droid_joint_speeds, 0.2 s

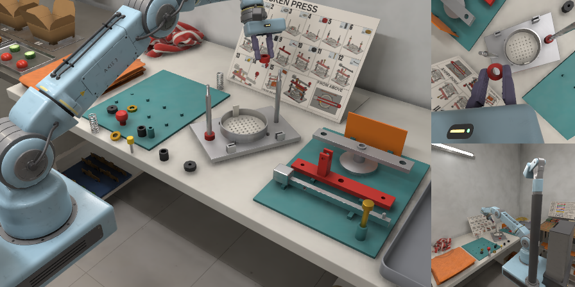R joints 6 58 0 40 -74 125 -103, 681 -154 1058, -35 -46 -82, -80 60 0, 25. Torso joints 533. Base. Camera -251 -755 1580, 63 51 -59, 62 -78 -2

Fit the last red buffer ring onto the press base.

[0.13, 0.03, 0.03, -0.09, 0.01, -0.29, -0.29, 1.00, 0.000, 0.000, 0.000, 0.00]
